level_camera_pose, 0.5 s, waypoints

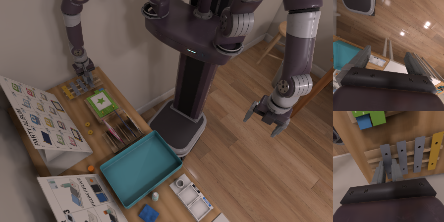R -381 926 801, 0 100 0, -80 0 -60, 21. L 372 655 382, 0 100 0, 82 0 -57, 94. Base. Camera 1765, 5 83 55, 100 -6 0
R405732450500600500420500440021 L593664346500600500582500443094 B500500500

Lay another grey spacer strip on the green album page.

R411719441500600500443500418000
